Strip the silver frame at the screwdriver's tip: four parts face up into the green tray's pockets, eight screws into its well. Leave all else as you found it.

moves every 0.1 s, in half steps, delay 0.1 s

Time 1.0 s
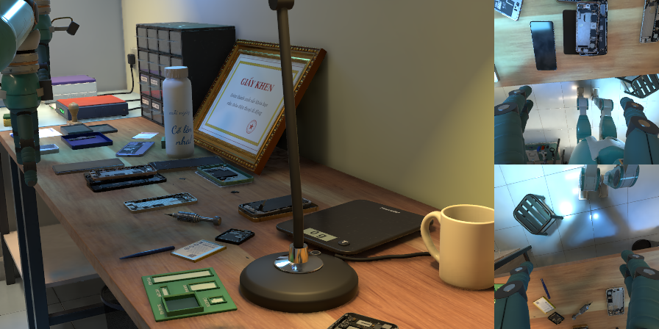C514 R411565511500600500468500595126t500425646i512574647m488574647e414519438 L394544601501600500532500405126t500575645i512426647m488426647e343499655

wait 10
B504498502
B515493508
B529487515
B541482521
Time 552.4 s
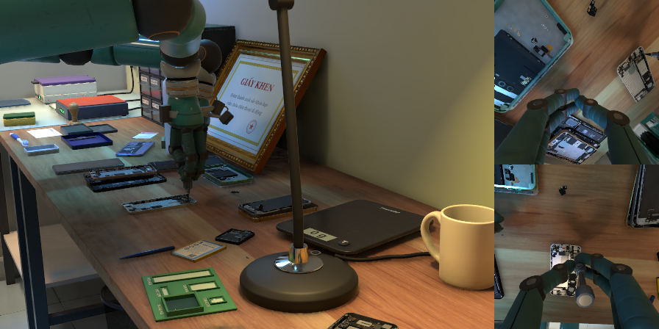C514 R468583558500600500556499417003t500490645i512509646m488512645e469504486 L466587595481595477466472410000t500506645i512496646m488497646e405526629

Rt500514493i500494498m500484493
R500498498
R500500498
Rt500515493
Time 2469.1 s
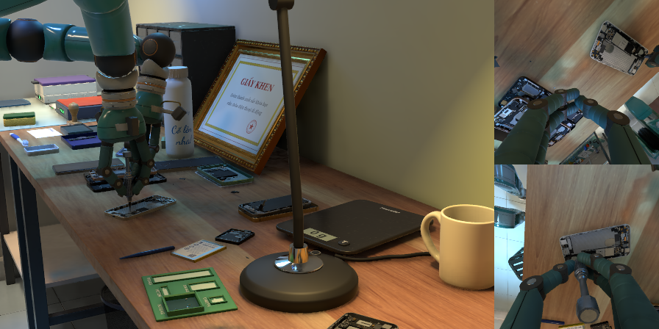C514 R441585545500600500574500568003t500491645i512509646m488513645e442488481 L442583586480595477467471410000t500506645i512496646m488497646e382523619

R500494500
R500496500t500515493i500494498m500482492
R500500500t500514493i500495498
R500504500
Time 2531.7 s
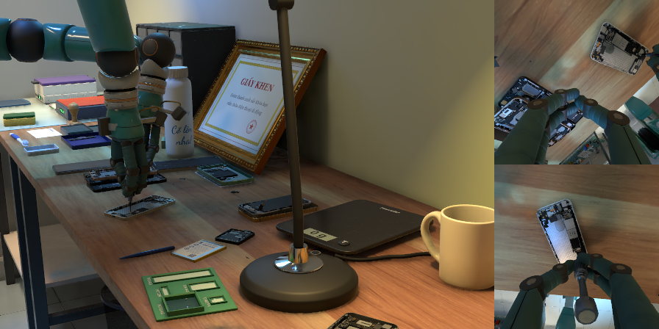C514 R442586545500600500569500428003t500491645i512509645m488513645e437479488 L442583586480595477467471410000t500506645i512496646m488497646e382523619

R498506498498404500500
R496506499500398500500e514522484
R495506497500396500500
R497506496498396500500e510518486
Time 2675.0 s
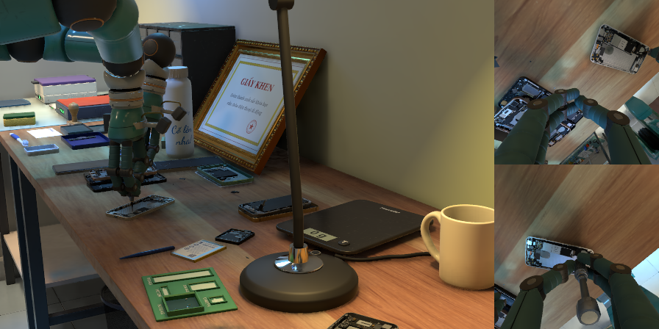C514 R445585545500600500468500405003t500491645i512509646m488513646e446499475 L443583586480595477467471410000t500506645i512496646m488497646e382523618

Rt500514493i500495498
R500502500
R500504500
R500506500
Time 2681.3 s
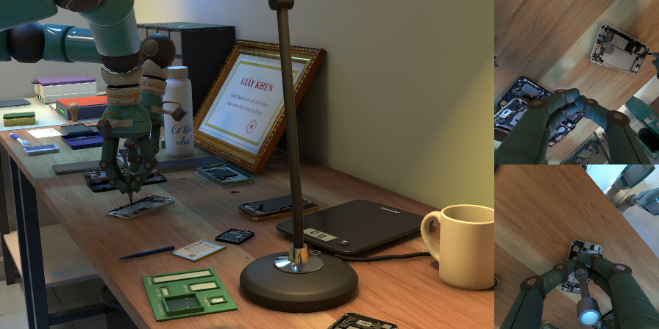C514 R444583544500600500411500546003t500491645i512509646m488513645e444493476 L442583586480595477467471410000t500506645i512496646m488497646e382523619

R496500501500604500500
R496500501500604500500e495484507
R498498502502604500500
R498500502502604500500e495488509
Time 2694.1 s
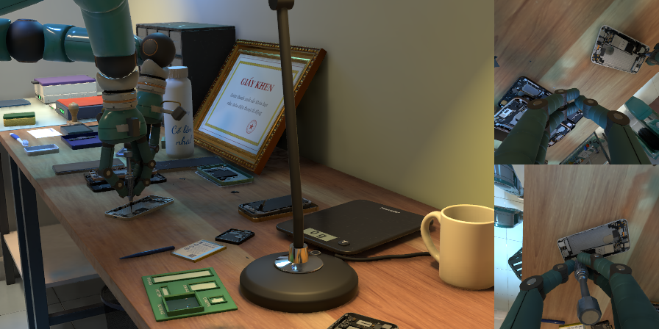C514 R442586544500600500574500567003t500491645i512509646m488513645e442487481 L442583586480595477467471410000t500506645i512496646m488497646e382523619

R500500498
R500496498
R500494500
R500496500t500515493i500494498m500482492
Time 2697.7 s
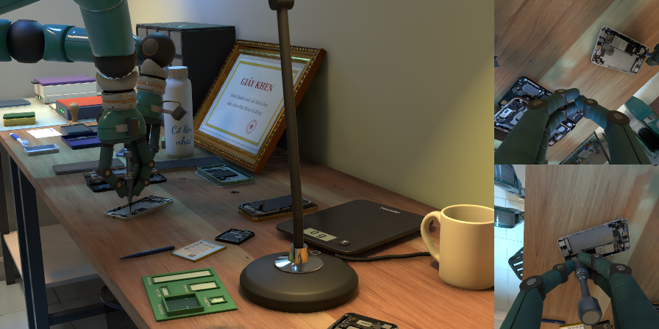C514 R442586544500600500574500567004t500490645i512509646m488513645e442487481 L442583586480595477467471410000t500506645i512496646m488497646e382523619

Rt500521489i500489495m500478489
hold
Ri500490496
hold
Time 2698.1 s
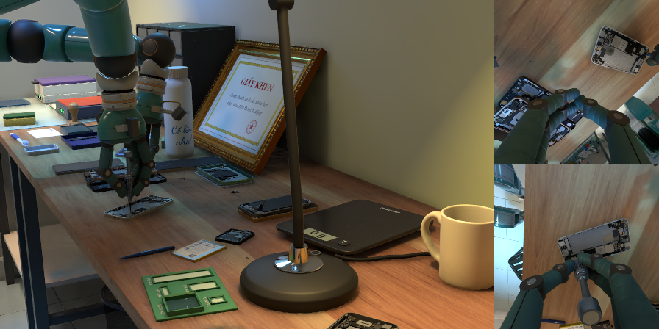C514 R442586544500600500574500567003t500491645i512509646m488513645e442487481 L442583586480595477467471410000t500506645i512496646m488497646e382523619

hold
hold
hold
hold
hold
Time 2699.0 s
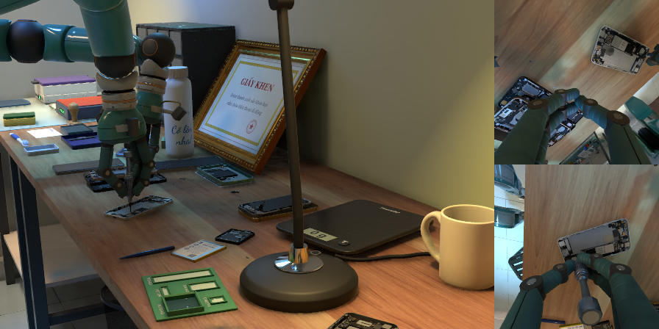C514 R442586544500600500574500567003t500491645i512509646m488513645e442487481 L442583586480595477467471410000t500506645i512496646m488497646e382523619

R500494500
hold
Rt500515493i500494498m500482492
R498500500t500514493i500495498m500483492
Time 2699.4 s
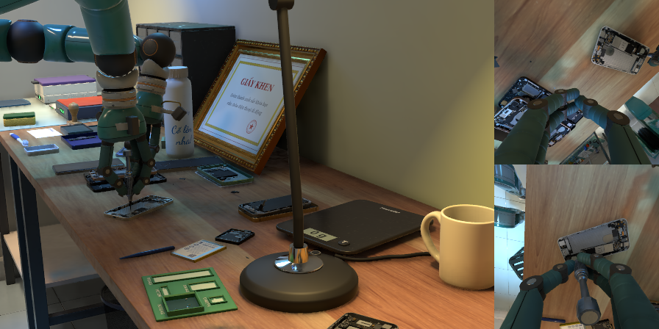C514 R442585544500600500574500567003t500490645i512509646m488513645e442486481 L443583586480595477467471410000t500506645i512496646m488497646e382523619

R498502500
R500504500
R500506500
hold
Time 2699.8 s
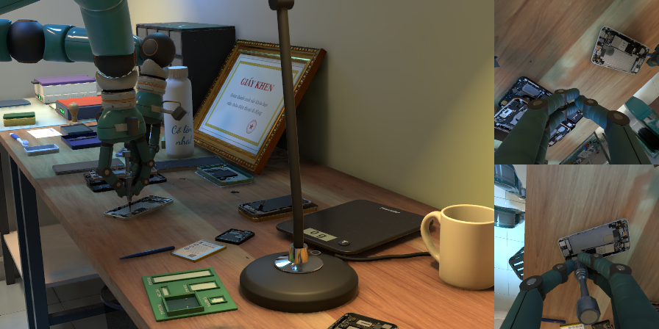C514 R442586544500600500574500567004t500490645i512509646m488513645e442487481 L443583586480595477467471410000t500506645i512496646m488497646e382523619

R500504500
hold
Rt500516492i500494497m500482492
Rt500518491i500492497m500480491
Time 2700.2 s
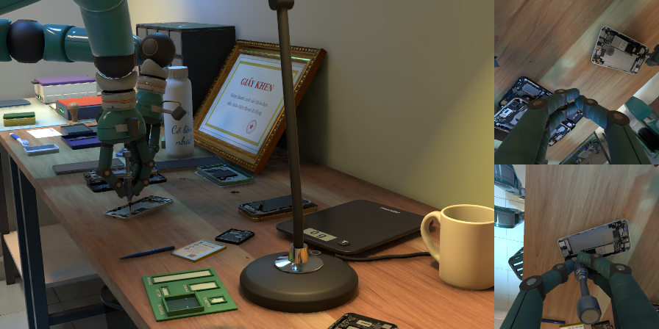C514 R442586544500600500574500567004t500490645i512509646m488513645e442487481 L442583586480595477467471410000t500506645i512496646m488497646e382523619

Rt500520490i500490496m500479490
Rt500521489m500478490
hold
hold
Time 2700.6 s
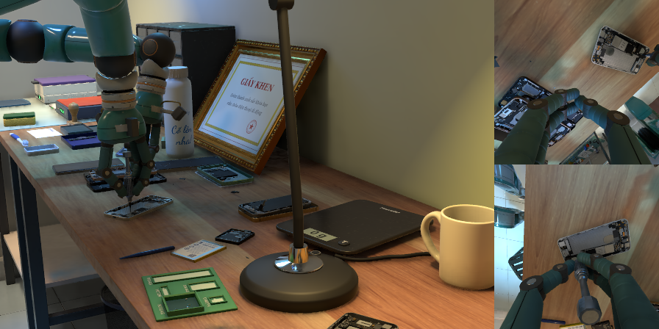C514 R442586544500600500574500567003t500491645i512509646m488513645e442487481 L442583586480595477467471410000t500506645i512496646m488497646e382523619

hold
hold
hold
hold
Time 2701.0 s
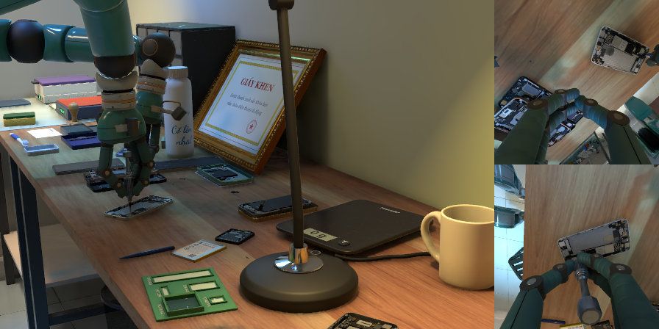C514 R442586544500600500574500567003t500491645i512509646m488513645e442487481 L442583586480595477467471410000t500506645i512496646m488497646e382523619

hold
hold
R500504500500494500500
R500504498498470500500
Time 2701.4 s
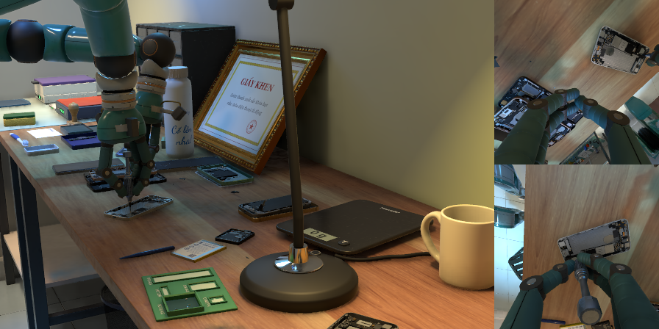C514 R442586544500600500573500568003t500491645i512509646m488513645e442487481 L442583586480595477467471410000t500506645i512496646m488497646e382523619

R500504498498440500500e504508497
R502504498500416500500
R501504496500402500500
R501504494498396500500e506516489
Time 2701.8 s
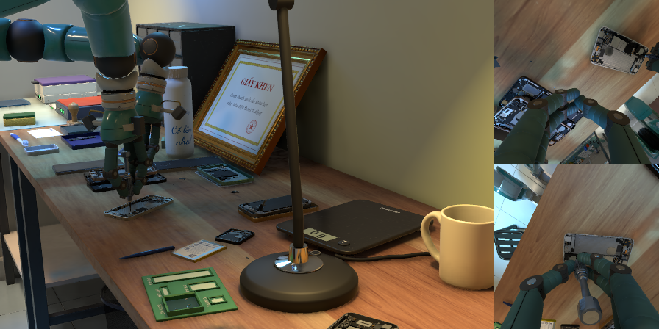C514 R442586544500600500526500597003t500491645i512509646m488513645e443489479 L442583586480595477467471410000t500506645i512496646m488497646e382523619

R503504495498394500500
R504504497498394500500e505514493
R504504497498394500500
R504504497498394500500e504512497
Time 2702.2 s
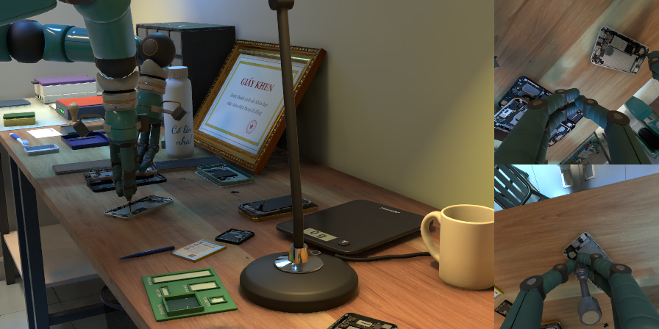C514 R442586544500600500459500591003t500491645i512509646m488513645e444491478 L442583586480595477467471410000t500506645i512496646m488497646e382523619

R504504497498402500500
R502504498500438500500
R500504498500476500500
hold
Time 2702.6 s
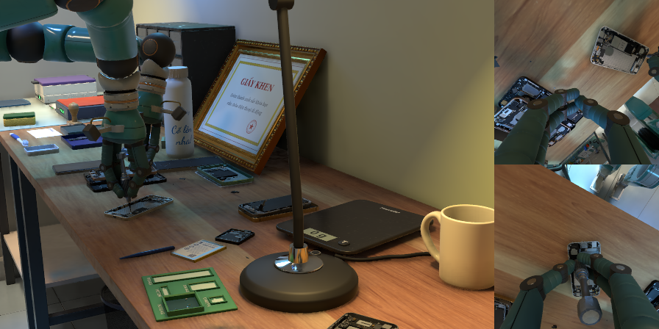C514 R443586543500600500417500556003t500491645i512509646m488513645e445493476 L442583586480595477467471410000t500506645i512496646m488497646e382523619

R500504500
hold
hold
hold
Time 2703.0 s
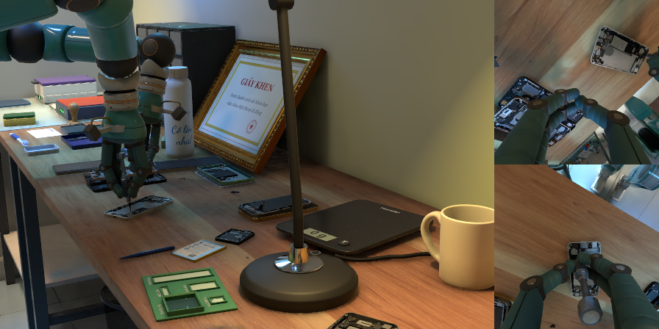C514 R443586543500600500416500555003t500491645i512509646m488513645e445494476 L442583586480595477467471410000t500506645i512496646m488497646e382523619

hold
hold
hold
hold
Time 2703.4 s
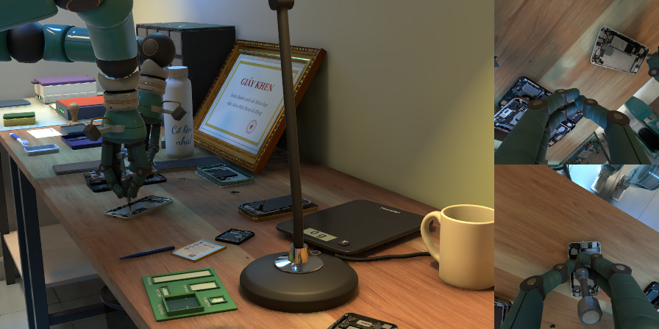C514 R443586543500600500416500555003t500491645i512509646m488513645e445494476 L442583586480595477467471410000t500506645i512496646m488497646e382523619

hold
hold
R502504498498470500500
R502504500498438500500e502506498
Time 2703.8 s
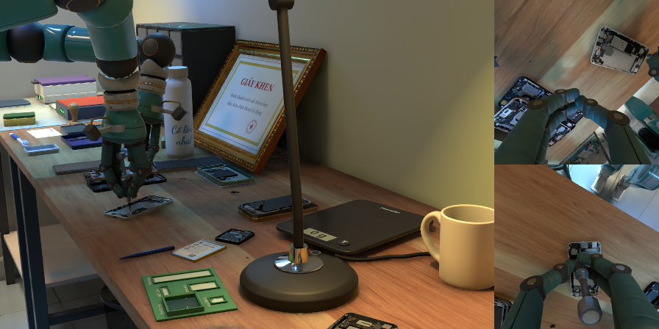C514 R443586543500600500412500548003t500491645i512509646m488513645e445494476 L442583586480595477467471410000t500506645i512496646m488497646e382523619

R502504500498416500500
R502504502500402500500e502508500
R502504502500394500500
R502504502498394500500
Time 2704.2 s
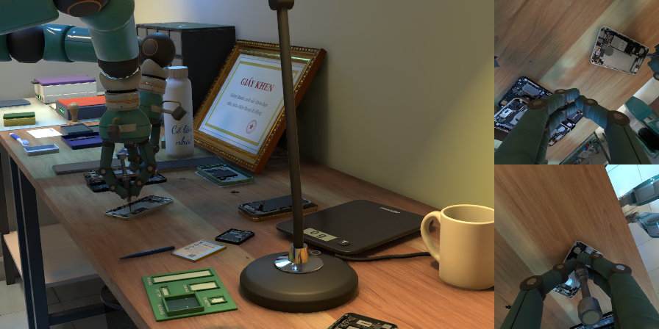C514 R444586544500600500402500482003t500491645i512509646m488513645e445496476 L443583586480595477467471410000t500506645i512496646m488497646e382523619

R502504502498394500500e502510502
R500504502498392500500
R500504502498392500500
R500504502500400500500e502512502
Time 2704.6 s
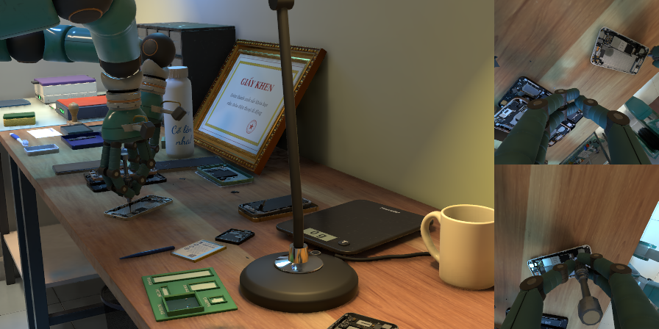C514 R444586544500600500443500418003t500491645i512509646m488513645e446498476 L442583586480595477467471410000t500506645i512496646m488497646e382523619

R500504502500438500500
R500504500500476500500
hold
hold
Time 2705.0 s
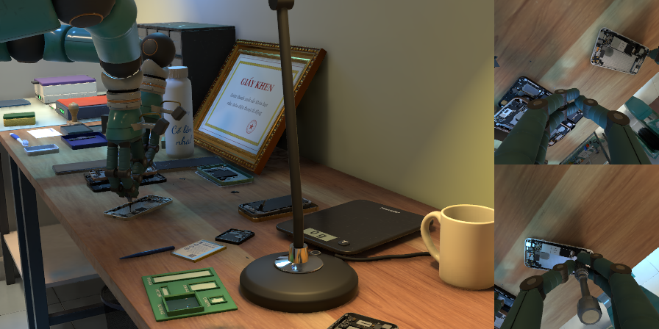C514 R444586545500600500468500405003t500491645i512509646m488513645e446498476 L442583586480595477467471410000t500506645i512496646m488497646e382523619

hold
hold
hold
hold
hold
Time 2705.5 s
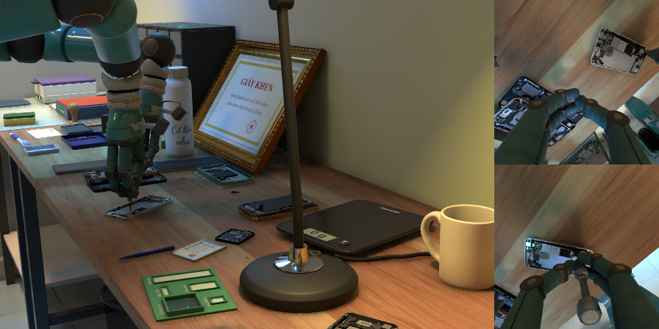C514 R444586545500600500468500405003t500491645i512509646m488513645e446498476 L442583586480595477467471410000t500506645i512496646m488497646e382523619

hold
hold
hold
hold
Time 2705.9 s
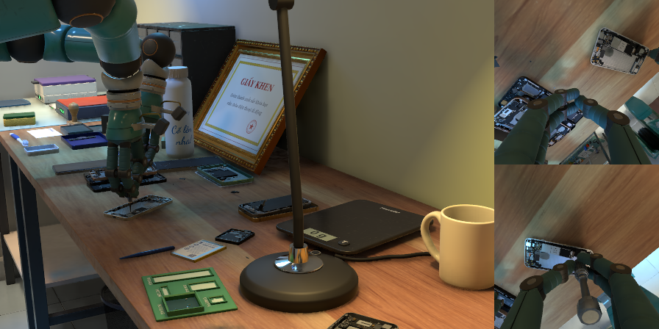C514 R444586545500600500468500405003t500491645i512509646m488513645e446498476 L442583586480595477467471410000t500506645i512496646m488497646e382523619

R500500500
R500496500
R498496500
Rt500515492i500494497m500482492
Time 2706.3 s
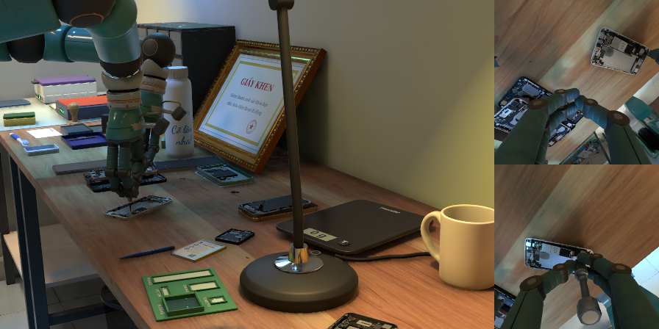C514 R444585545500600500468500405003t500491645i512509646m488513645e446498475 L443583586480595477467471410000t500506645i512496646m488497646e382523619

Rt500514494i500495498m500483493
R500502502
R500504502t500514493
R500504500
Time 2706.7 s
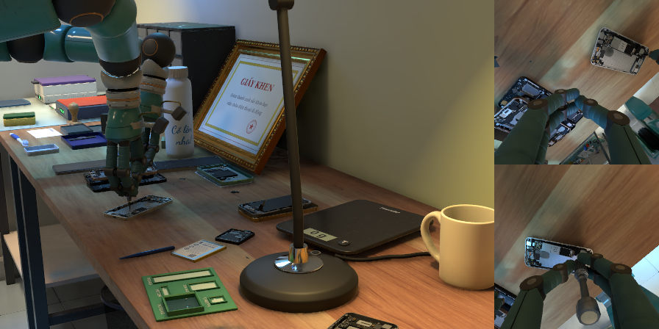C514 R444585545500600500468500405004t500490645i512509646m488513646e446498476 L443583586480595477467471410000t500506645i512496646m488497646e382523619

R500504500
R500506500
Rt500515492i500493497m500482492
Rt500517491i500492496m500480491
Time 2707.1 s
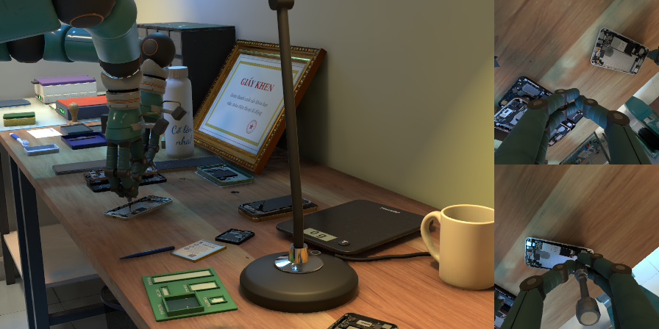C514 R444586545500600500468500405004t500491645i512509646m488513646e446499476 L442583586480595477467471410000t500506645i512496646m488497646e382523619

Rt500520490i500490496m500478490
Rt500521489i500489495
hold
Rt500520489m500478489
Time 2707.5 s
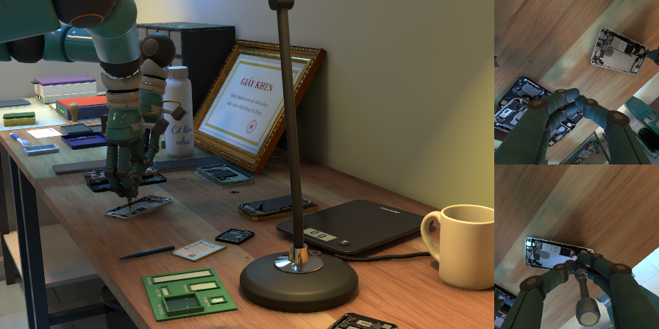C514 R444586545500600500468500405003t500491645i512509646m488513645e446499476 L442583586480595477467471410000t500506645i512496646m488497646e382523619

hold
hold
hold
hold
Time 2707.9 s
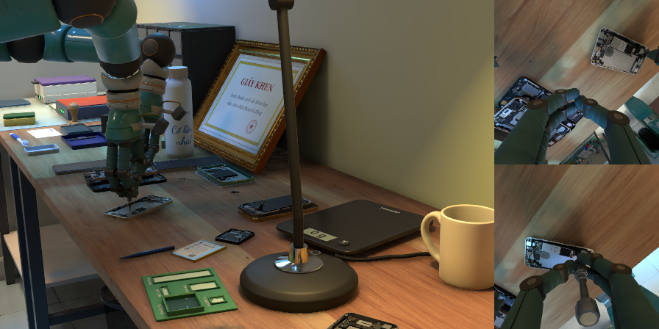C514 R444586545500600500468500405003t500491645i512509645m488513645e446499476 L442583586480595477467471410000t500506645i512496646m488497646e382523619

hold
hold
hold
R500500498
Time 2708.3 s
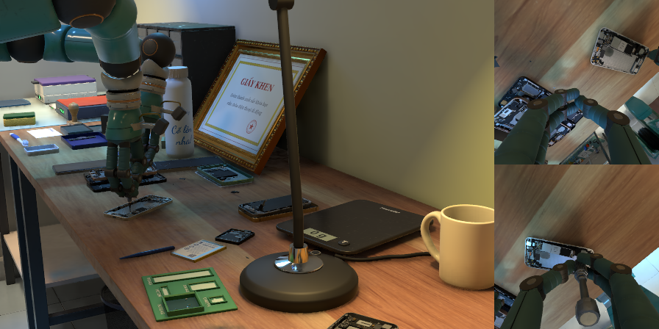C514 R444586545500600500468500405003t500491645i512509645m488513645e446499476 L442583586480595477467471410000t500506645i512496646m488497646e382523619

R500494498
Rt500518491i500492497m500480491
Rt500514494i500495499m500483493
R500502500t500514493i500495498
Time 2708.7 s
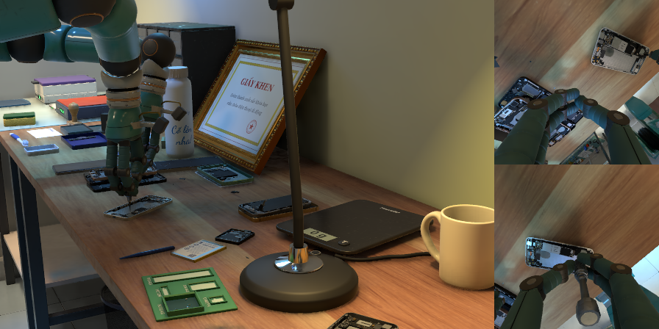C514 R444585545500600500468500405003t500491645i512509646m488513645e446498475 L443583586480595477467471410000t500506645i512496646m488497646e382523619

hold
R502504500
R502504500
R500504500
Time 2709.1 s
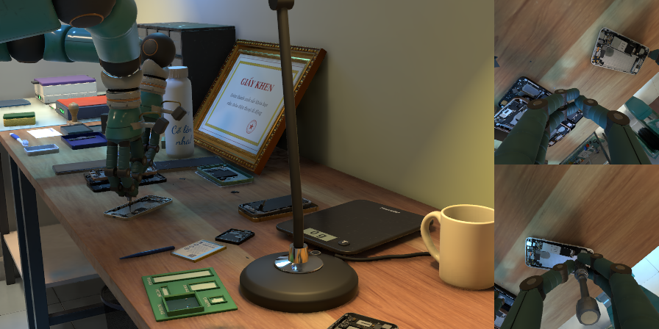C514 R444586545500600500468500405004t500490645i512509646m488513646e446499476 L443583586480595477467471410000t500506645i512496646m488497646e382523619

R498504500
hold
R500504500t500517491i500493497m500481491
Rt500519490i500491496m500479490
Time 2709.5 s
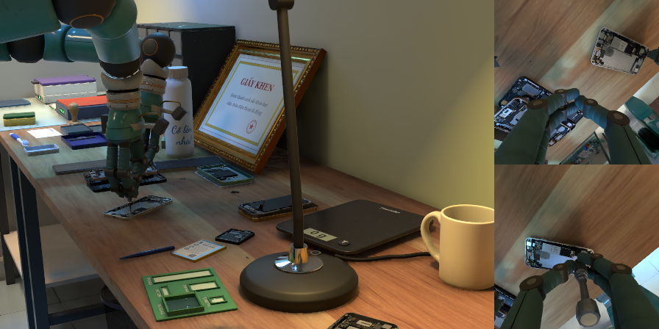C514 R444586545500600500468500405004t500490645i512509646m488513646e446499476 L442583586480595477467471410000t500506645i512496646m488497646e382523619

Rt500521489i500489496m500478490
hold
hold
hold
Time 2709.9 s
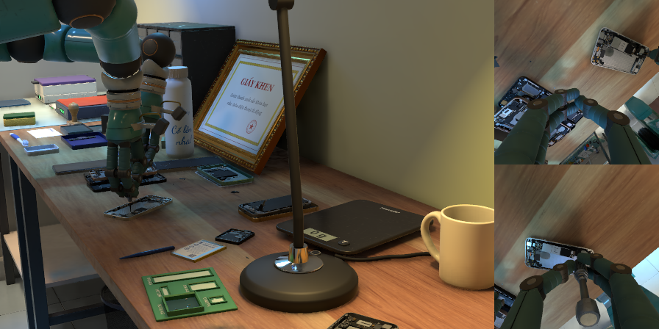C514 R444586545500600500468500405003t500491645i512509646m488513645e446499476 L442583586480595477467471410000t500506645i512496646m488497646e382523619

hold
hold
hold
hold
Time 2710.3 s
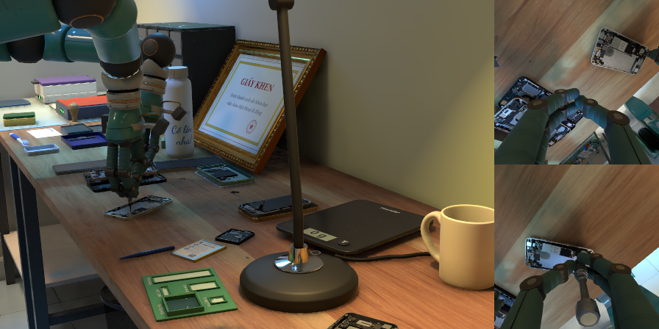C514 R444586545500600500468500405003t500491645i512509646m488513645e446499476 L442583586480595477467471410000t500506645i512496646m488497646e382523619

hold
hold
hold
R500500500
